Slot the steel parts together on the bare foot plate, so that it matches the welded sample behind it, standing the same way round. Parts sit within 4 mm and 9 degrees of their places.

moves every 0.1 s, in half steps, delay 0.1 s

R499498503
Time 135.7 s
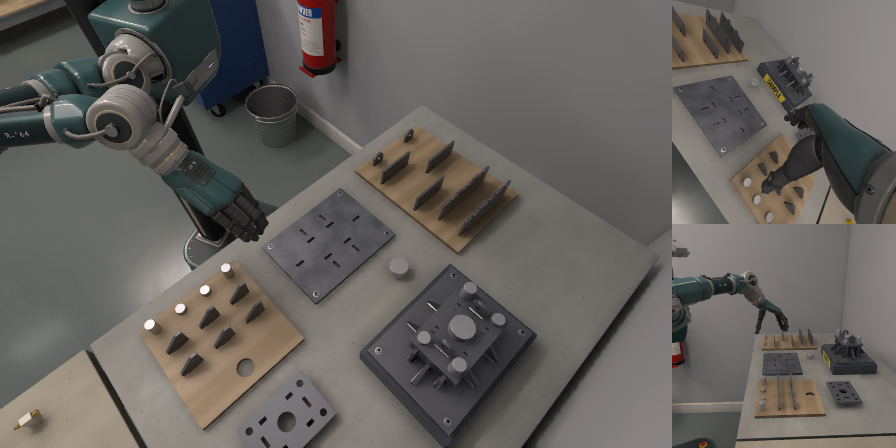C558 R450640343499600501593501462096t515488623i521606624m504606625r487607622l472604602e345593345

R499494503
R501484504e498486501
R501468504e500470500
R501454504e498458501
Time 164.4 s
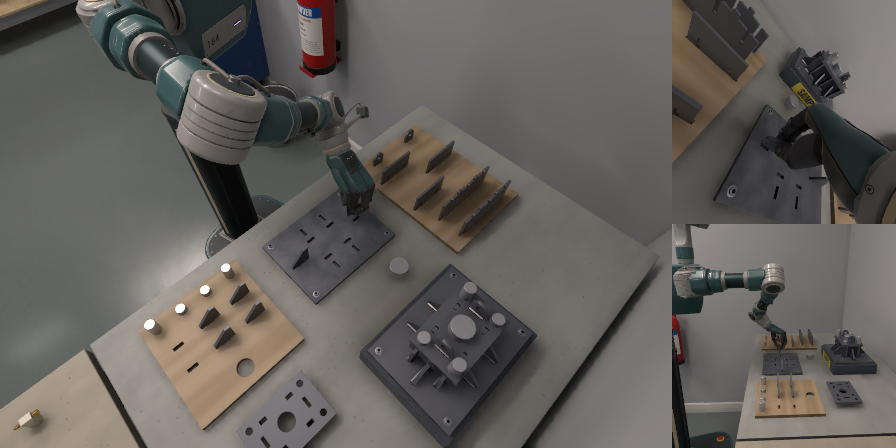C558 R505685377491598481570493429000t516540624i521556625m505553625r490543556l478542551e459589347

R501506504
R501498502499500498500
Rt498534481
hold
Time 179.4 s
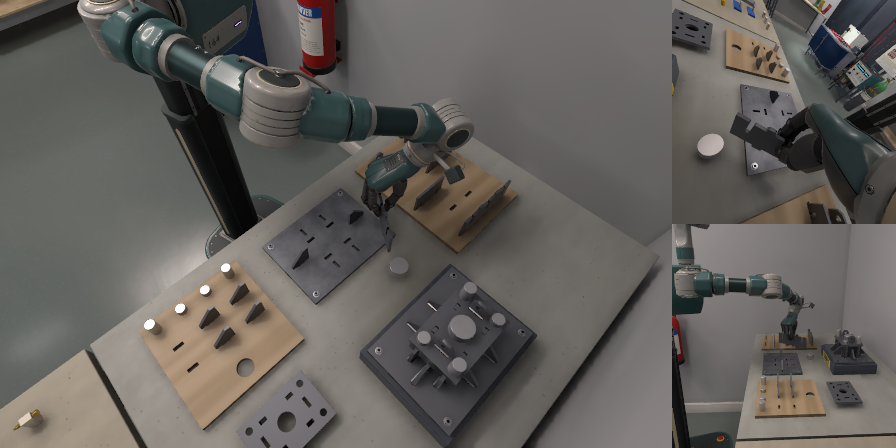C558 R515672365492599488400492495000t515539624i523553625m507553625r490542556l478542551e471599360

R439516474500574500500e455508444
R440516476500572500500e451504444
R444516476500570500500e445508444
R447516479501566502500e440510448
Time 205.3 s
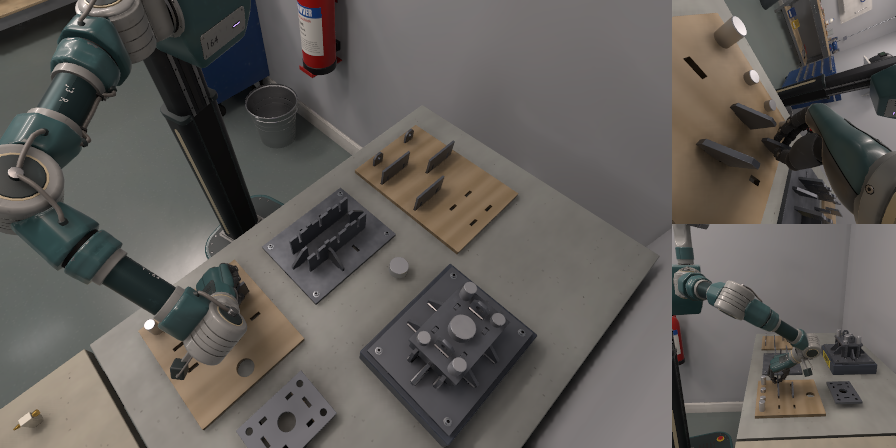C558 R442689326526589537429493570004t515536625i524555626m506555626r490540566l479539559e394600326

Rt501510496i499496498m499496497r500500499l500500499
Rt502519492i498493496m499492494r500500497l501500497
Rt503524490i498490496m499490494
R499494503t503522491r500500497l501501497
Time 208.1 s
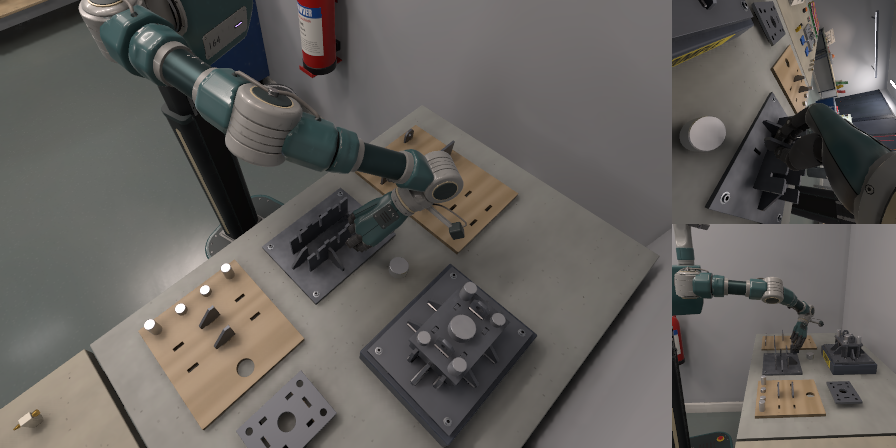C558 R507683353463589526430492429001t515538624i524554625m506554625r490543556l478542551e469604359

R495514508
hold
R499498503
hold
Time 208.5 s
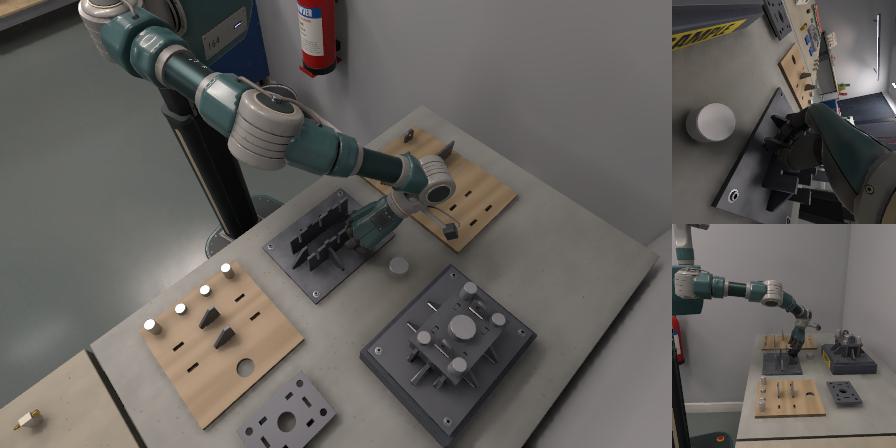C558 R506686354464589526430492429001t515538624i524554625m506554625r490543556l478542551e469605359

hold
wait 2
R499500503500498500500
R498502505498498501500
R495502508498498501500t502521491i497489495m500490495r500501500
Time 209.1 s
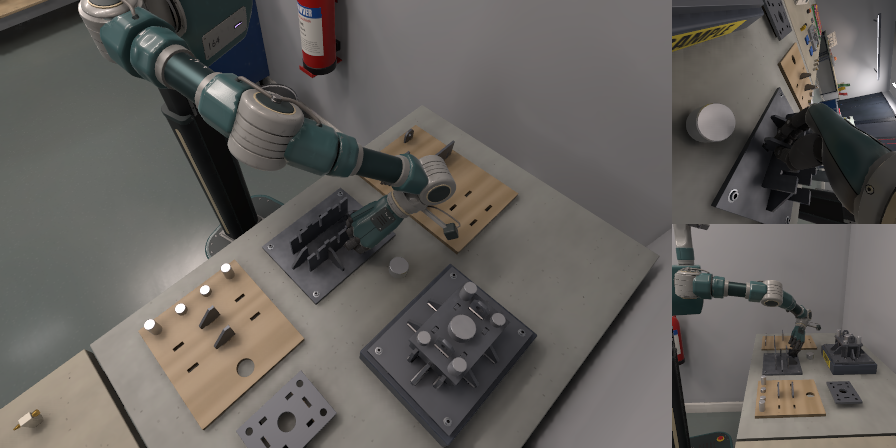C558 R506686354464589526431492428001t515538624i524554625m506554625r490543556l478542551e469605359

R495502510498498501500
R496502506
R497504503
R496504500
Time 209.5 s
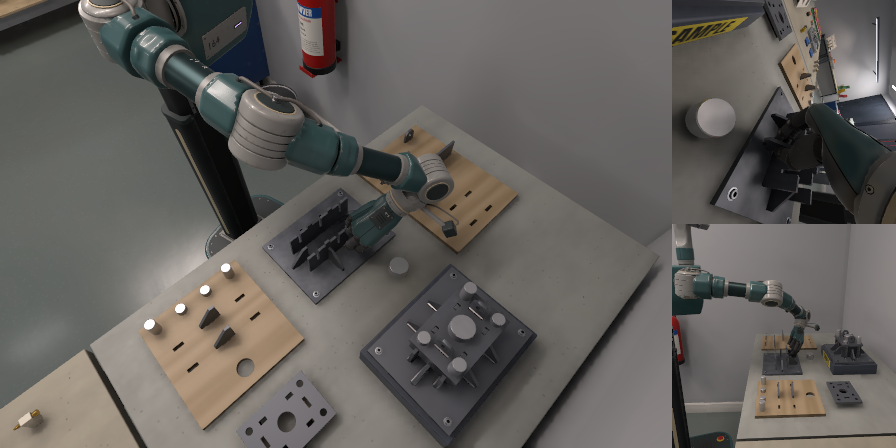C558 R506687355463590525431491428000t515538624i523554625m508554625r490543556l478542551e469605359

hold
R498504501
R499506503
R500508504
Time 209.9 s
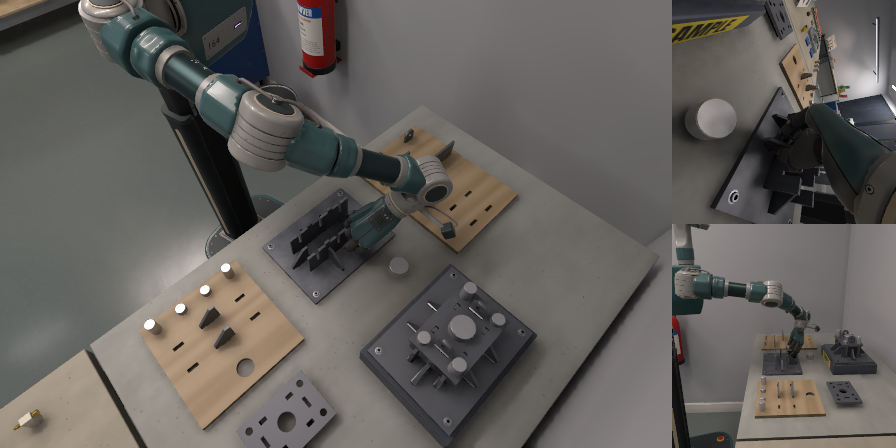C558 R505688355463590525431491428000t515538624i523554625m508554625r490543556l478542551e469606359

R499510503
R499510503
R499504503
hold
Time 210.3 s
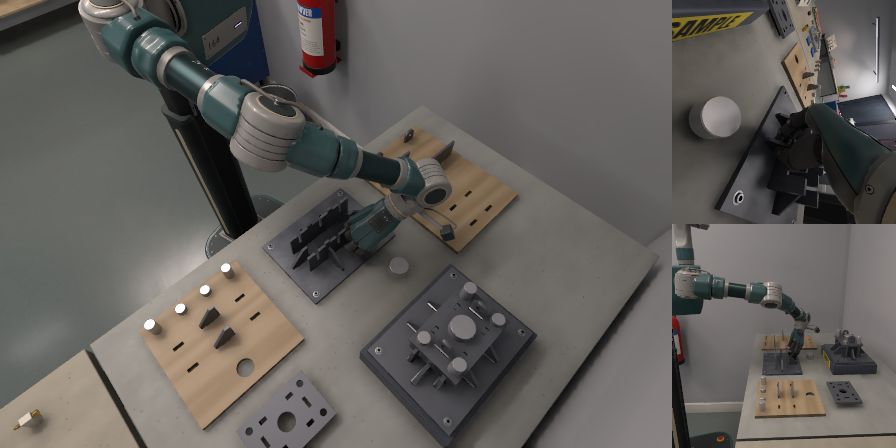C558 R505690355463589525431491428000t514538624i523554625m508554625r490543556l478542551e469607360

hold
Rt501511496i499495498m499495498
R499498503t501500500i500499500m500499500
R499496503t500499500i500501500m500501500
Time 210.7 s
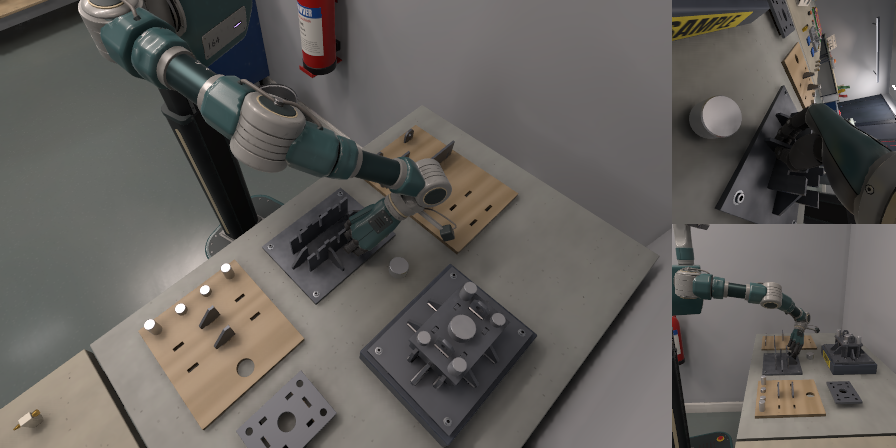C558 R506690355463590525431491428002t514537624i524554625m507554625r490543556l478542551e469607360

R499494503t500499500i500502500m500502500
R499484503t500499500i500502500m500502500
R497470503t500498500i500503500m500503500
R491444499500498500500t500492500i500508500m500509500r500498503l500499501
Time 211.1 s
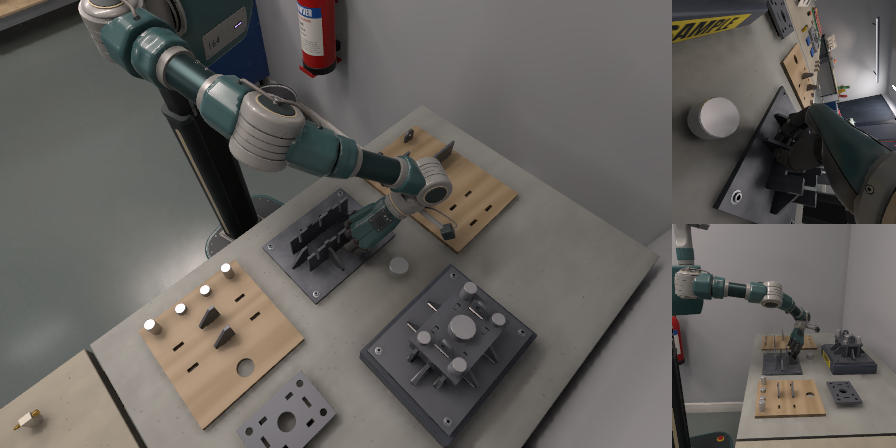C558 R505687355463590525431491428007t514535624i524557625m508557626r490543556l478542551e469605358

R479426491497496499500t501491500i500510500m499510500r500497504l501497503
R451426474496488495500t501494500r500498507l501498505e455428442
R422440459493480492500l500499503
R404458451492474490500r500500504l500500502
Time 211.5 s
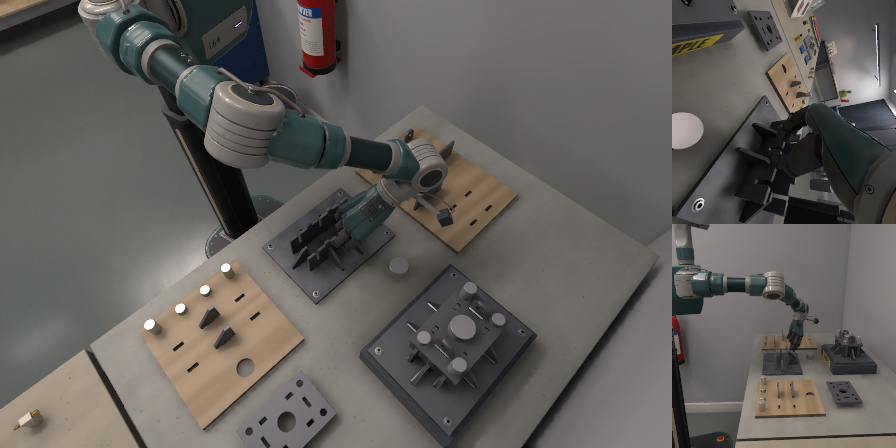C558 R497674350464591519437492423025t515527624i524566625m507567626r490540563l478539556e459591347

R402474450491468488500l500500502
R408486454491464486500r500500502
R413492458491462486500r500500502l501500502
R419494462491464486500l501500502
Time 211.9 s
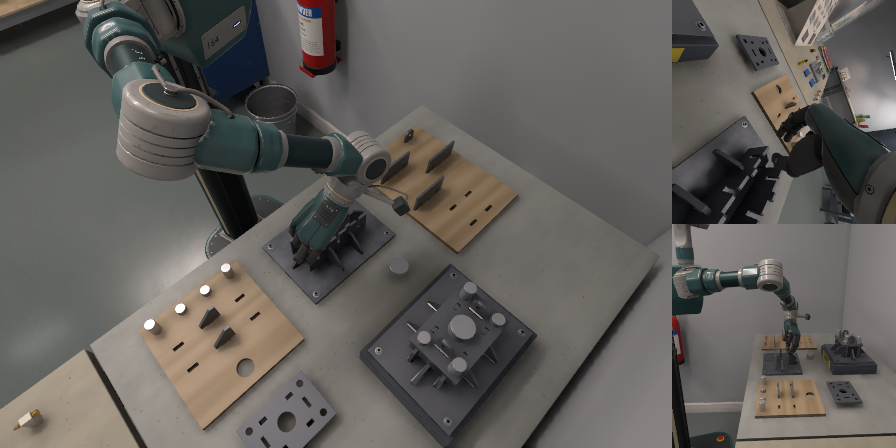C558 R478671339470595506456492411025t515527624i524567625m507567626r490540565l478539558e439582335

R426496464492464484500
R432500466494464483500l500500501e386498464
R434502467495462482500e368524467
R435502469496462484500e355538474
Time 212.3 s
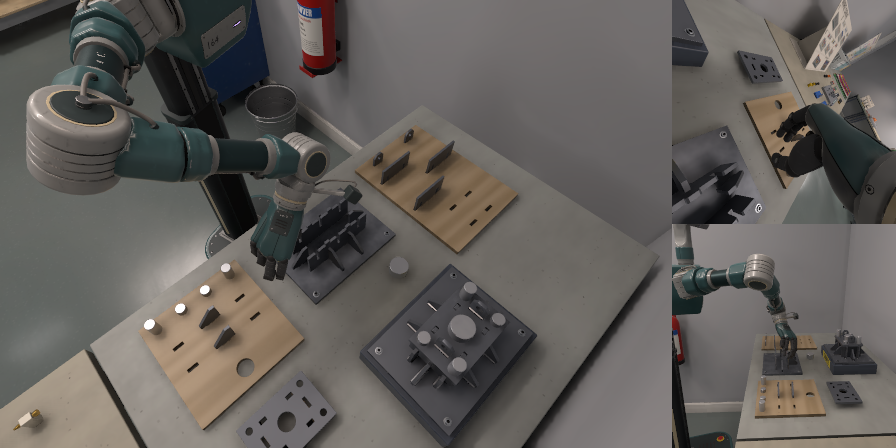C558 R464671332481598496480492402025t515527624i524567625m507567626r490540566l479539560e416582328

R437502470495464482500e343550487
R443502473497464482500e339548503
R444504472499464481500e332552521
R447504473500462483500e332544542
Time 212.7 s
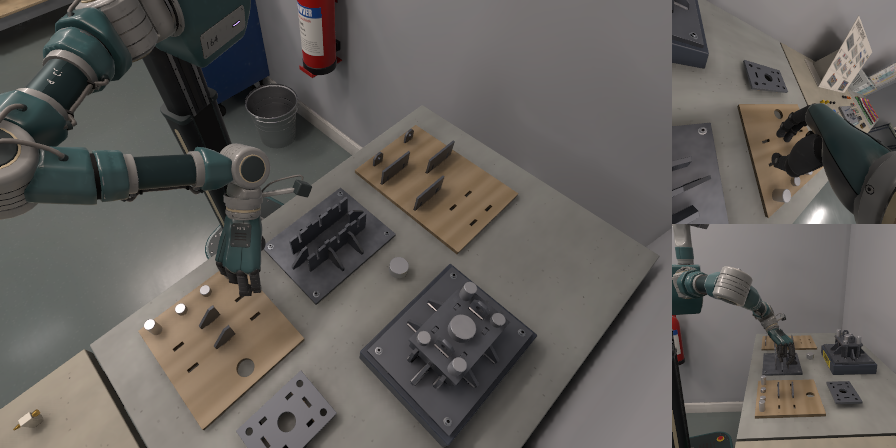C558 R453672326495600492504493400025t515527624i524567625m507567626r490540566l479539560e384591328

R444506472500462483500
R447506473502462482500
R450506474504464481500e367518578
R452508475504464483500
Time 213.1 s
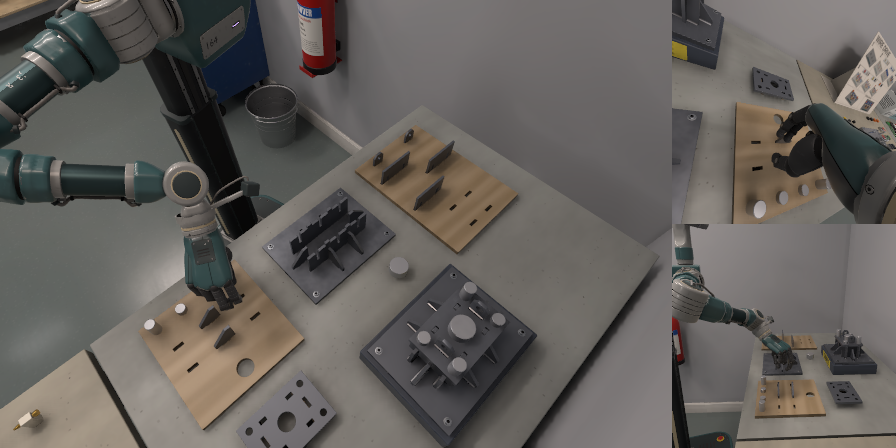C558 R443673321509599495529492405025t515527624i524567625m507567626r490540566l479539560e354597341

R454510475505462485500
R456510474509462484500
R457512476511462483500
R459514477511464483500
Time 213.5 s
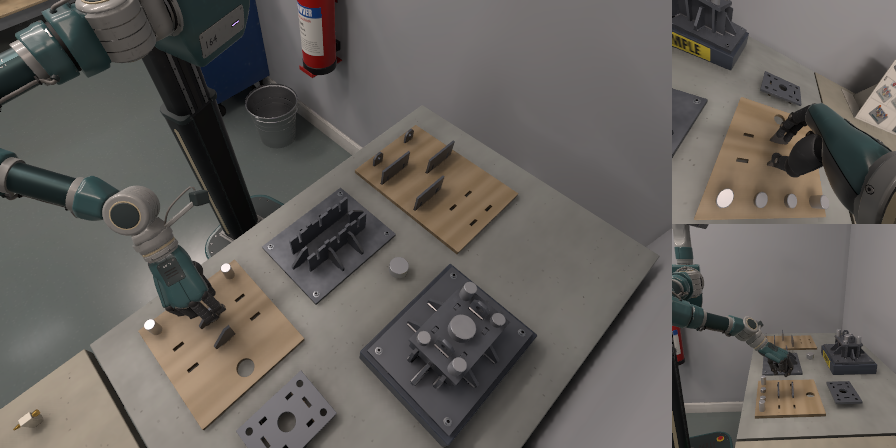C558 R435676316519598504552493415025t515527624i524567625m507567626r490540566l479539560e339596354

R464514479510468486500
R476512481507476489500
R487510488503484492500
R496508495
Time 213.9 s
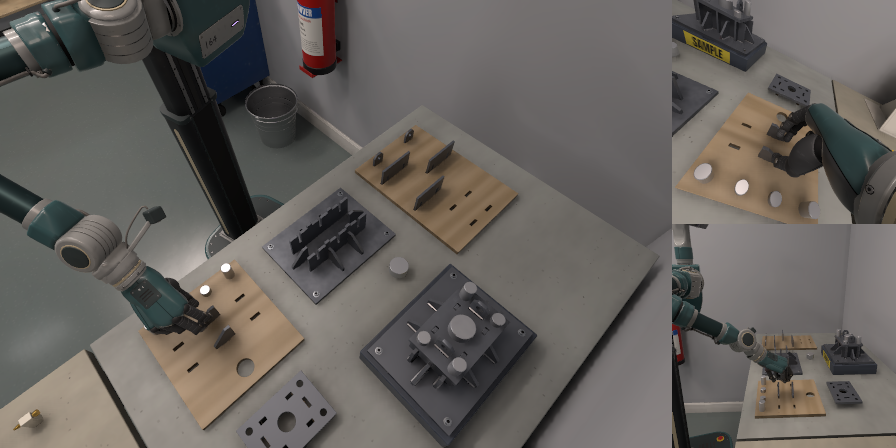C558 R429678313526596513566492425025t515527624i524567625m507567626r490540566l479539560e339587354

hold
hold
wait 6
R502500506
hold
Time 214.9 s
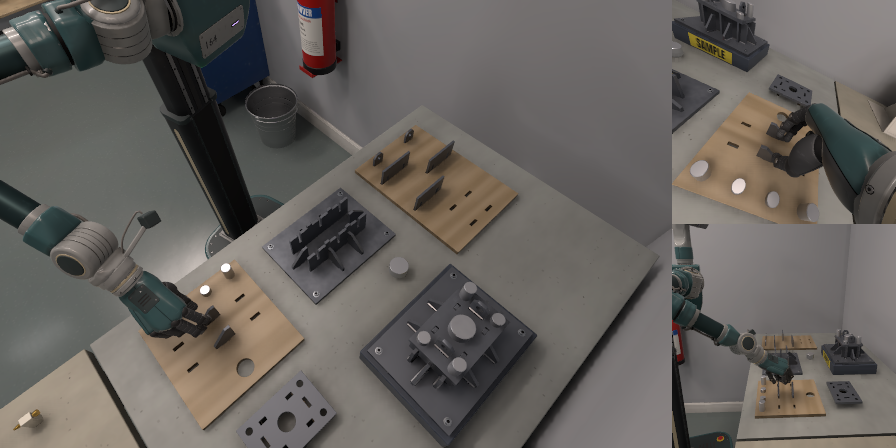C558 R429679312526596513566492426025t515527624i524567625m507567626r490540566l479539560e340587354

hold
hold
R506510511502498499500t500505500i500496500m500494500
R508520516503498501500
R508538514503498501500i500495500m500494500
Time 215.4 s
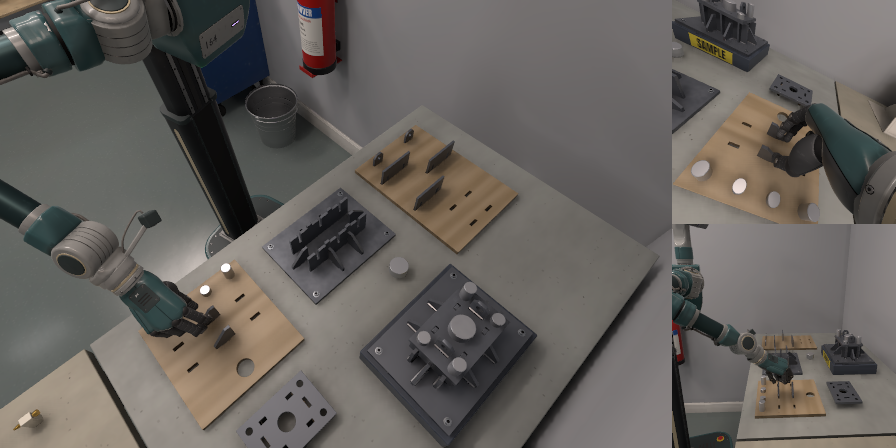C558 R429680313526595514567492426020t515529624i524565625m507564626r490540566l479539560e340588353

R503548507t500504500i500495500m500494500
R501548502i500495500m500494500
R501534502t500504500i500495500m500494499
R501518502t500504500i500495500m500494499
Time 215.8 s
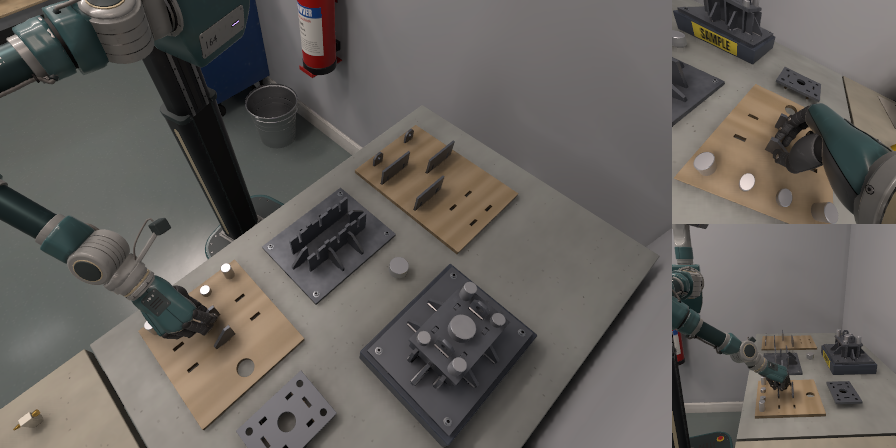C558 R430688314526595515567493426009t515534624i524559625m507556626r490540566l479539560e342594351

Rt500504500i500495500m500495500
R500502504t500499500i500495500m499500500
Rt500505498i500498499m499498498
R499500503t501514495i499495497m499493496r500500498l500501498
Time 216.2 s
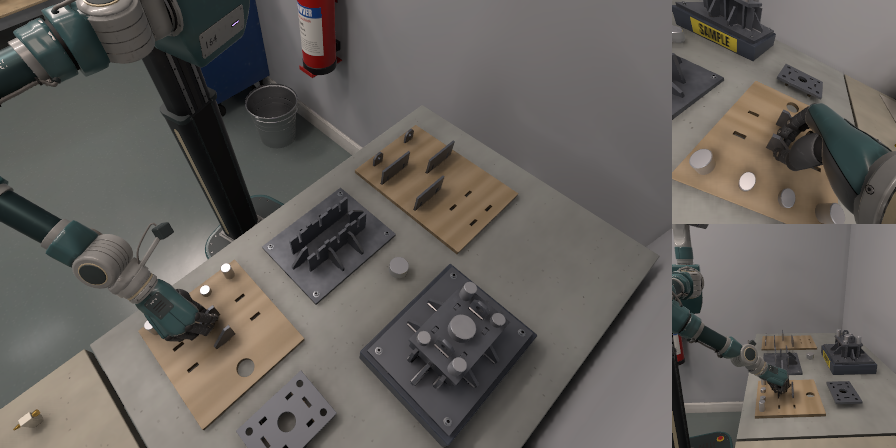C558 R430690314526595515568493427004t515535625i524553626m506554626r490540566l479539560e342595351

R501496502t502522492i498493496m499490495r500500497l501500497
R503488501t502522491i497491496m499489494r500500497l501501497
R503480503500502500500r500500497l501501498
R510472503500508500500i498490496m500489494r500500497l501500498
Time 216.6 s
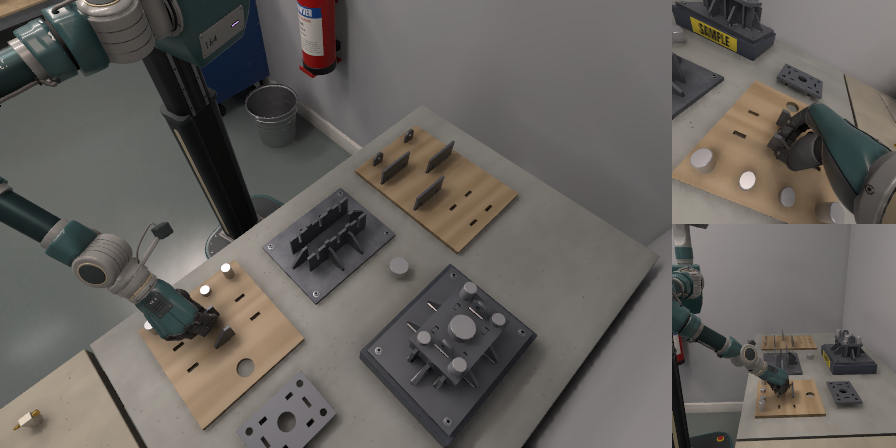C558 R430689314526595515567493426001t515538624i523554625m505553625r490540563l479540556e342593352

R520466501500516500500t502520492r500500497l500500498
R536462499500530500500r500500497l500500498e495530508
R553460499500544500500e509540495
R563458502500554500500r500501497l500501498e525530476
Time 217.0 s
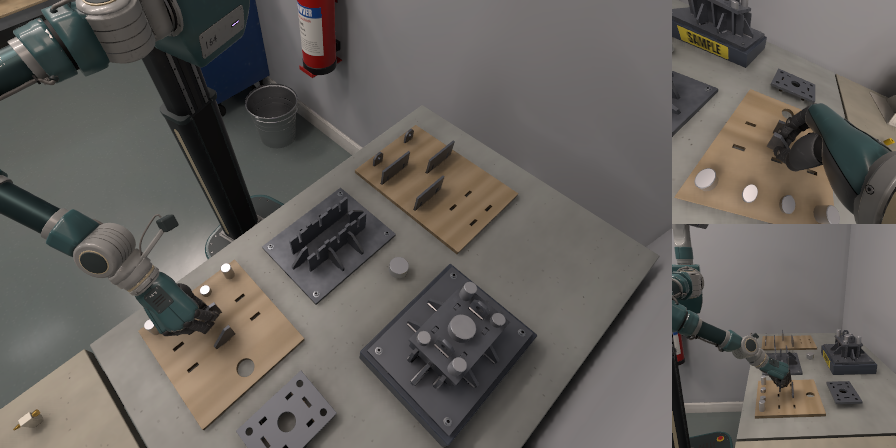C558 R435682314528595512556494417001t516538624i524554625m507553625r490540560l479540554e340598353

R566458505499556498500e552508452
R565460514497558499500e575484433
R565462520498558501500r500501499l500501499e598474424
R564464529500558500500e615474424
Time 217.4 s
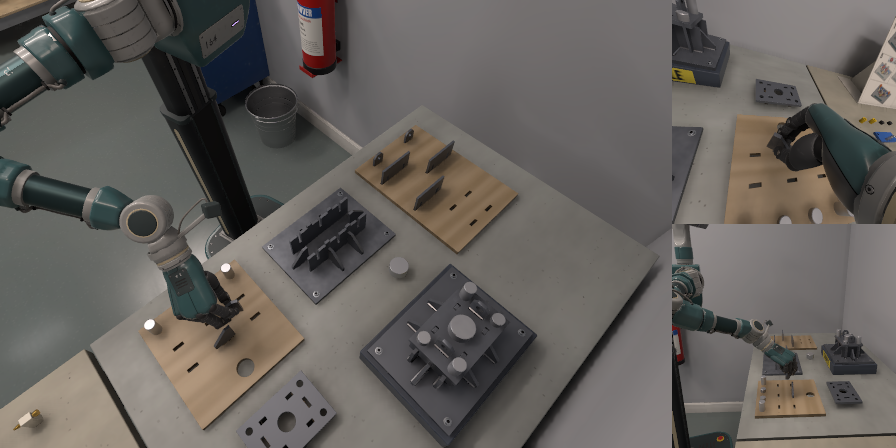C558 R448674314530595499520493402001t516538624i524554625m507553625r490541557l478541552e354597341

R561466537500558500500
R556468552500558500500r499501499l500500499
R553468566500556500500e649488452
R549472584503556501500e654498467
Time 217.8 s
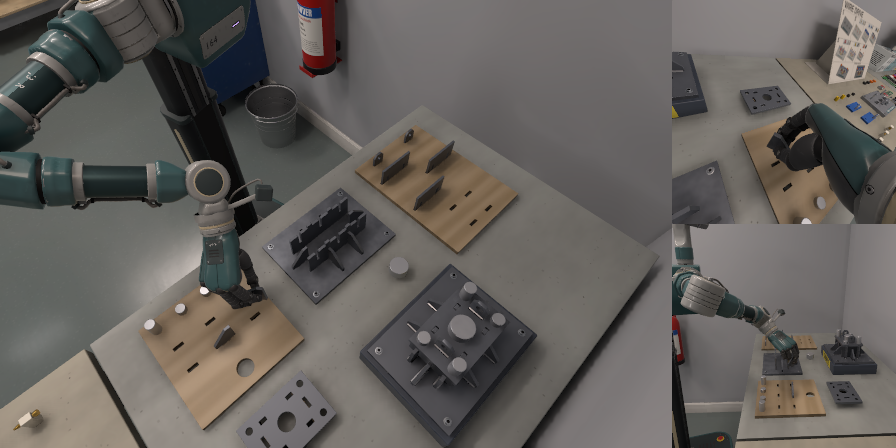C558 R459667321528595487480492402001t516538624i524554625m507553625r490542556l478542551e382592328

R543480601503556501500e669498483
R537488621503554501500e679490498
R528500637503550503500
R520516644503542503500
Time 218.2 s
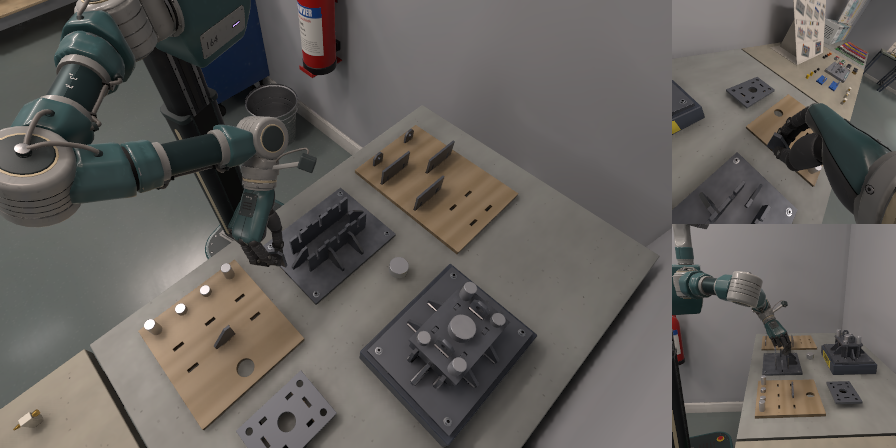C558 R467663340521595477445492417001t516538624i524554625m507553625r489542556l478542551e417592327

R512538639501534504500
R511564618501524502500
R513586591503518501500e643472572
R514592553503512503500e606470558
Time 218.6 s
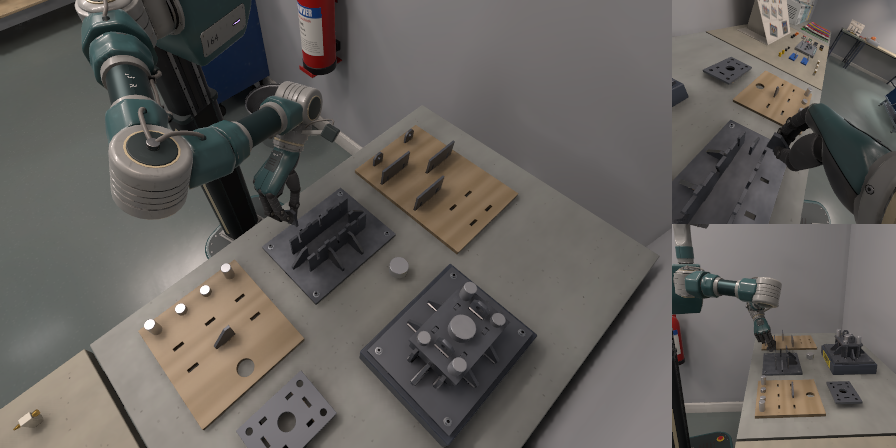C558 R471672365515595473429491430001t516538624i524554625m507553625r489542556l478542551e445599337

R519572516
R510556503
R505532496
R502512499
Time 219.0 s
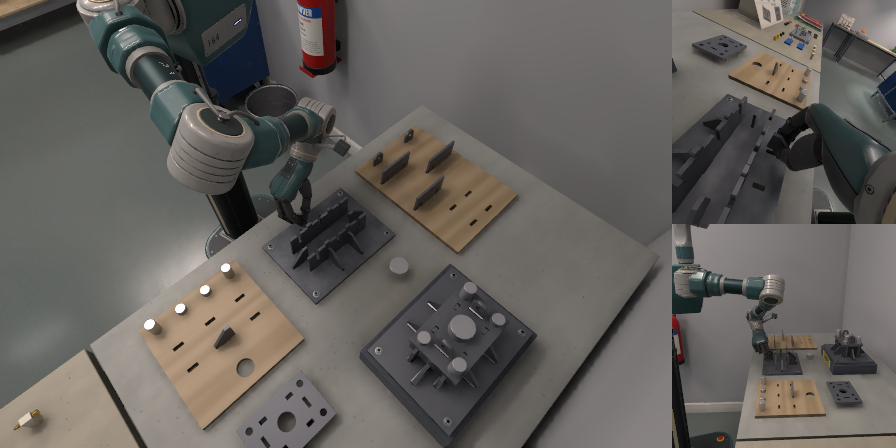C558 R474685368513595472426491433001t516538624i524554625m507553625r489542556l478542551e453599342

hold
hold
hold
hold
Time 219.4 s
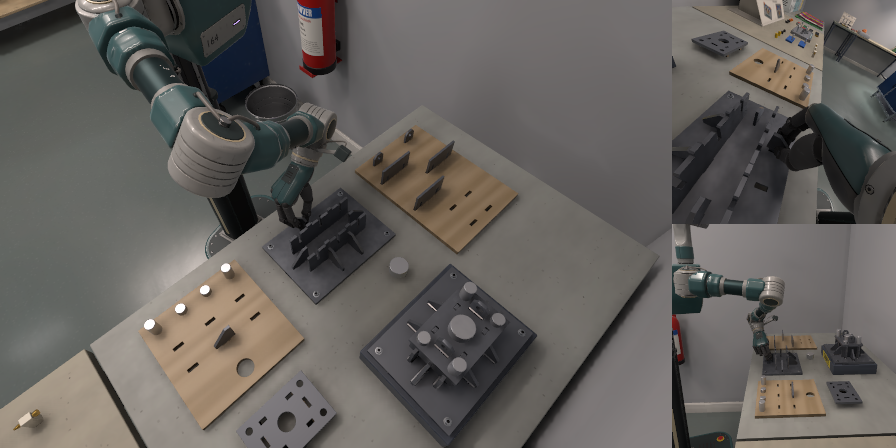C558 R474687368513595473427491433001t516538624i524554625m507553625r489542556l478542551e453600343

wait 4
R498498501
hold
hold
hold
